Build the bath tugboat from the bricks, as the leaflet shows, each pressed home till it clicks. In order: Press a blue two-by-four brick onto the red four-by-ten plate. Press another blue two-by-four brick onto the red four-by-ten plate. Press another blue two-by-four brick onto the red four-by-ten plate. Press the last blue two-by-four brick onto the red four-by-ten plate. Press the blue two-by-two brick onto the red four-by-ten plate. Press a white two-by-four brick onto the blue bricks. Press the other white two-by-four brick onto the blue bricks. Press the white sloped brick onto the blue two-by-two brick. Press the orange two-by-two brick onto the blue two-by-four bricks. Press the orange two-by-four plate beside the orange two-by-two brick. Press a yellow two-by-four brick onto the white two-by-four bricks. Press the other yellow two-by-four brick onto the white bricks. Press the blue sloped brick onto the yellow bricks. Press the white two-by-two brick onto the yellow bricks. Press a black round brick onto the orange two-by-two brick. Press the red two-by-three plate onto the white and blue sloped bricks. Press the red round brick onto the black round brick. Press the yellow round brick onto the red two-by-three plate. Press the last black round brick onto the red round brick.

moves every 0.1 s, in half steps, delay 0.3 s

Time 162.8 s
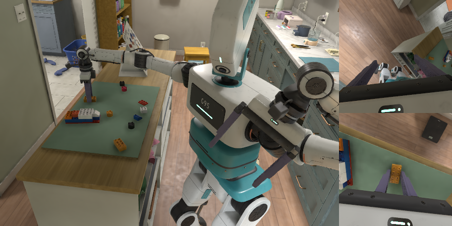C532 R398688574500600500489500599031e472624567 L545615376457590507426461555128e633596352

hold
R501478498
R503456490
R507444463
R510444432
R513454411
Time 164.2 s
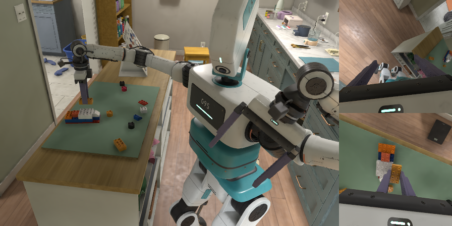C532 R404671539499600501489499599030e472621566 L545615376457590507426461555128e633596352

hold
hold
R500500500
R500502500
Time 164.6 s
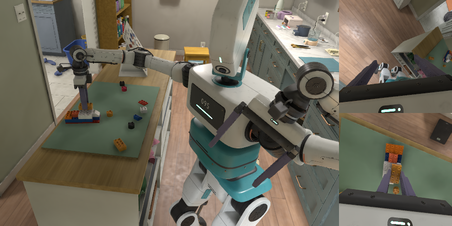C532 R405674532500600500489500599030e471622565 L545615376457590507426461555128e633596352

R500506500
R500510500
R500512500
R500512500
R500516500
R500524500
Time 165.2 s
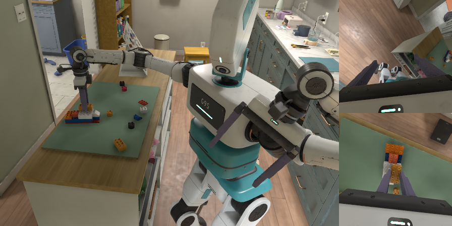C532 R405675532500600500489500599030e471623565 L545615376457590507426461555128e633596352

R500532500
R500538500
R500536500
hold
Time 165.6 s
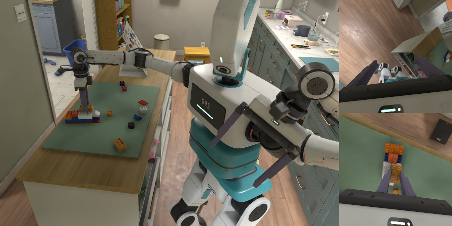C532 R405676532499600500489500599030e471623565 L545615376457590507426461555128e633596352

hold
R500518500
R500504500500500496511
R500500500
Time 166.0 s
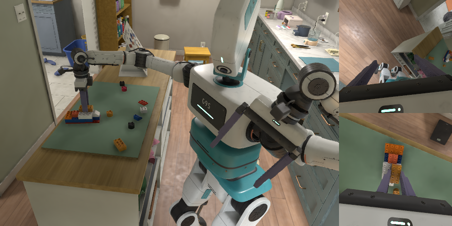C532 R405677532498600500489500599030e471623566 L546616376457590507426461555128e633596351

hold
hold
hold
hold
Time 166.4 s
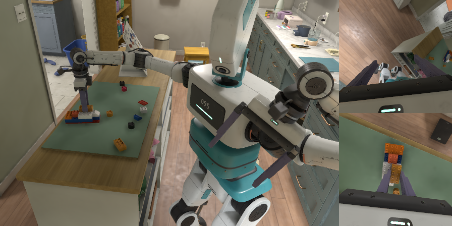C532 R405677532500600500489500599030e471623565 L545615376457590507426461555128e633596352

R500496500
R500478500
R502458497500500500540
R512442486
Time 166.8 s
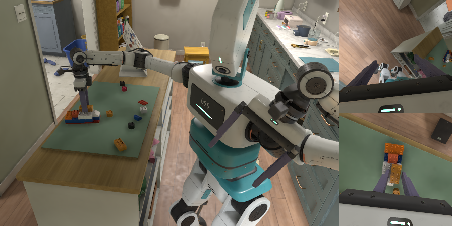C532 R405677532500600500489500599041e471623565 L545615376457590507426461555128e633596352

R527440472500496500500
R546468450500488500500
R563502432500484500500
R572522426501480498500
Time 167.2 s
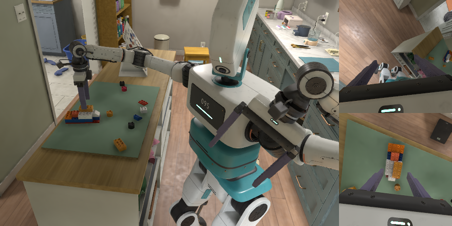C532 R406669531500600500489500599081e470621564 L545615376457590507426461555128e633596352

R572526426501480498500
R570526425498480499500
R571526423498480499500e493504492
R573526424499480497500e486502483
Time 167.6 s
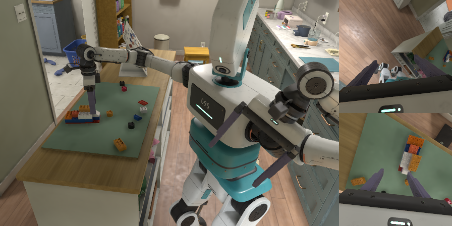C532 R421667515500600501476499597081e471621566 L545615376457590507426461555128e633596352

R573524424499480497500
R570524425498480499500
R566524427498480499500
R559524437499482497500
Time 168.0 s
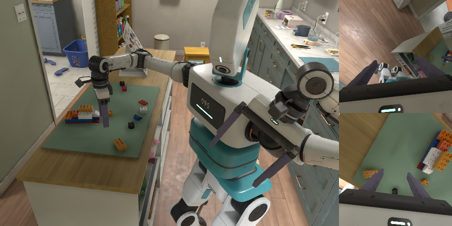C532 R434672500500600501463499593081e469623564 L545615376457590507426461555128e633596352

R550522448499486497500
R535520462498490499500
R522518478
R510512490500498500500
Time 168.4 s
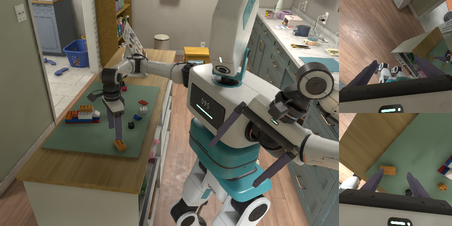C532 R450678483500600501449499586081e464626556 L545615376457590507426461555128e633596352

hold
hold
hold
hold
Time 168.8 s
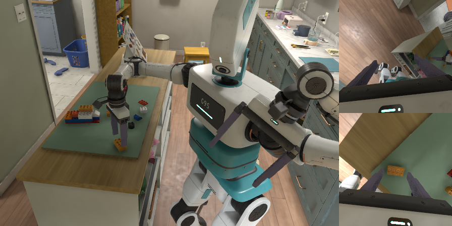C532 R454681479500600501445499584081e462628552 L545615376457590507426461555128e633596352

R499518502500500500497
R497536501
R499534502
R500524500
R500512500
hold
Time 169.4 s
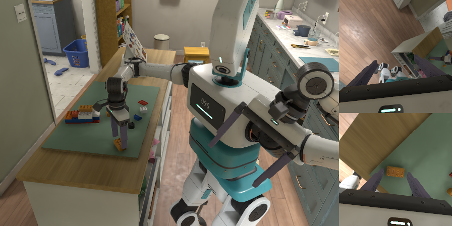C532 R454685479500600501445499584078e463629552 L545615376457590507426461555128e633596352

hold
R500500500498500499474
hold
R500500500500500500500
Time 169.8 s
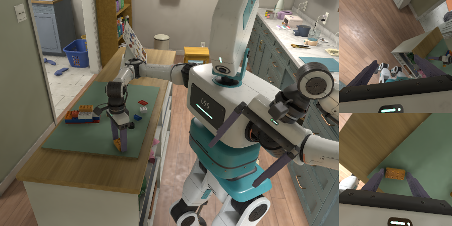C532 R454688479500600501445499584078e463630553 L545615376457590507426461555128e633596352

hold
hold
hold
hold
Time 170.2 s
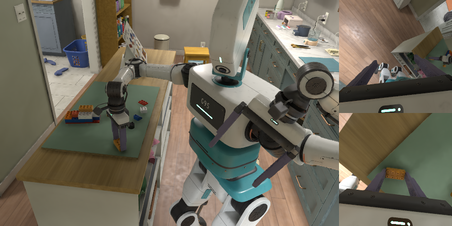C532 R454688479500600500445500584063e463630553 L545615376457590507426461555128e633596352

hold
R500480500
R495460504500498500500
R481452517500486500500
R466454531500474500500
R456464542500468500500
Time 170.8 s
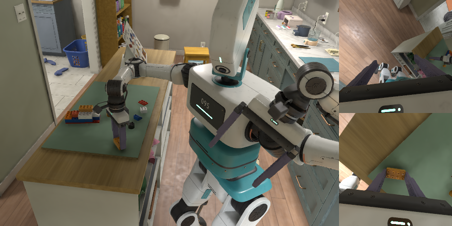C532 R454685479500600500445500584062e463630553 L545615376457590507426461555128e633596352

R448474547500466500500
R447482550500466500500
R447488550500466500500
R447490550502464501500
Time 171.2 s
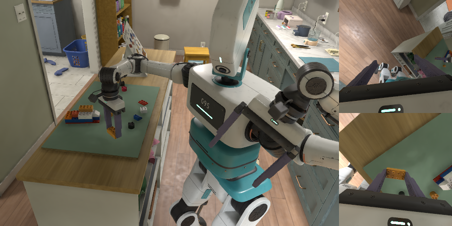C532 R446676486500600500430500571062e465626556 L545615376457590507426461555128e633596352

R445490549501464503500
R445490549499464502500
R447490550500464500500e508488511
R447492550500464500500
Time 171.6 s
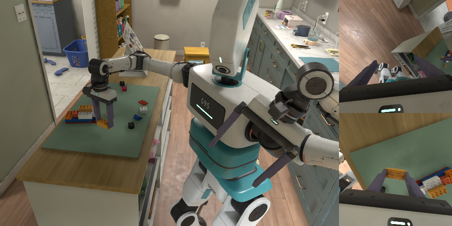C532 R436674496501600500415501553062e468624561 L545615376457590507426461555128e633596351

R445492549501464503500
R446490552501464503500
R447490550500466500500
R448494547500466500500
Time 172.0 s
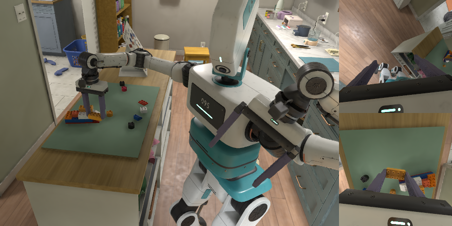C532 R422671509501600500403501524062e469622564 L545615376457590507426461555128e633596351

R453496543501468503500
R465502533501478503500
R477508521502486501500
hold
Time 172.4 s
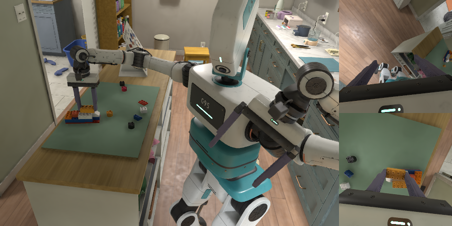C532 R410669520501600500400501498062e469622563 L545615376457590507426461555128e633596351

R496502503
hold
hold
R501510498
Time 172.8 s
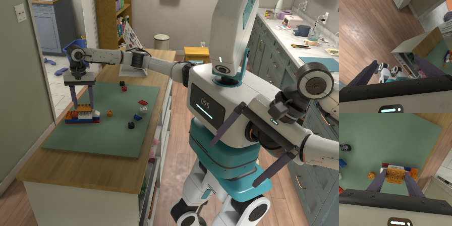C532 R406670524500600500401500489062e468622562 L545615376457590507426461555128e633596351

R501520498
R499522502500498500500
R500518504
R501516503
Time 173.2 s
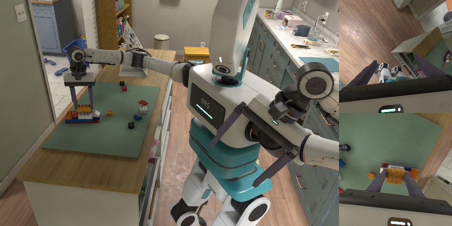C532 R406671524500600500401500490062e468622562 L545615376457590507426461555128e633596351

R500514500
R500516500
R500524500
R500532500
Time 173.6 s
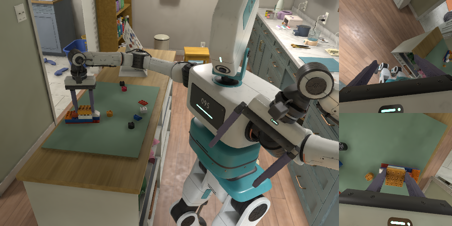C532 R406676524500600500401500489062e469623562 L545615376457590507426461555128e633596351

R500538500
R500538500
hold
hold
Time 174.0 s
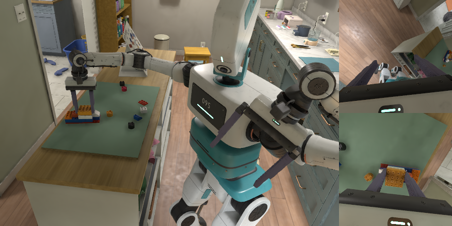C532 R406677524499600500401499489062e469623563 L546615376457590507426461555128e633596351

R500518500
R500504500499500497511
R500500500
hold
R501500498
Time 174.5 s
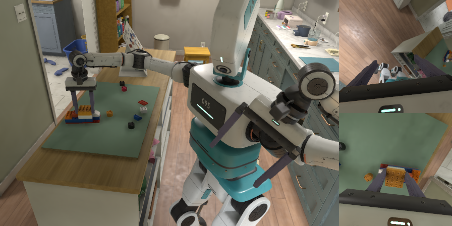C532 R406677524499600500401499489062e469624563 L545616376457590507426461555128e633596351

R501496498
R501480498
R503462499500500500476
R514444503500502500500
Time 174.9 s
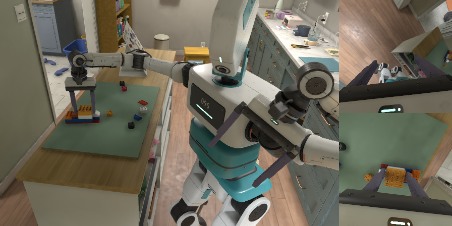C532 R406677524500600500401500489073e469624563 L545615376457590507426461555128e633596351

R531438506500504500500
R557466509500516500500
R579500515501530498500
R589518518501536498500
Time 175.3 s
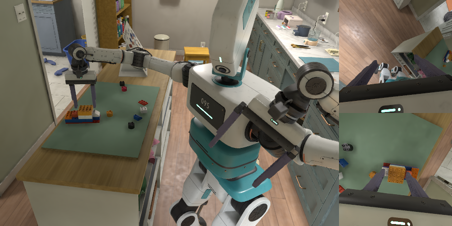C532 R408667524500600500401500490073e469622563 L545615376457590507426461555128e633596351

R590524516499536497500
R589526513499536497500
R589526513499536497500
R590526516498534499500
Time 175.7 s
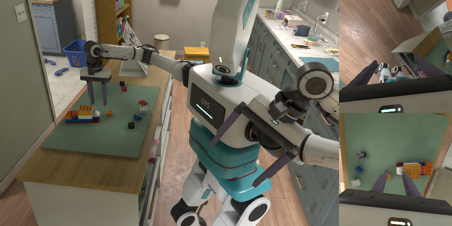C532 R425667527499600501401499511049e478620573 L545615376457590507426461555128e633596351

R590524516498534499500
R588524515499536497500e569490532
R586524514499536497500
R576524513499532497500
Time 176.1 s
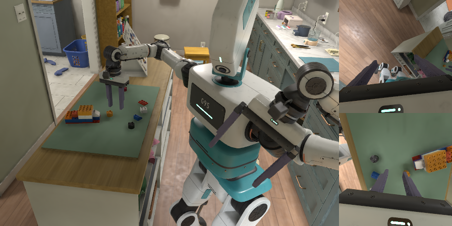C532 R445672531499600500407499537049e494617584 L545615376457590507426461555128e633596351

R565522511501526498500
R546520508500518500500
R528518504498510499500
R512512502499504497500
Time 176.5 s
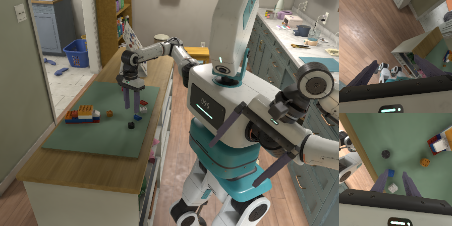C532 R463678534500600500420500560049e510614590 L545615376457590507426461555128e633596352

hold
hold
hold
R498518499500500500497
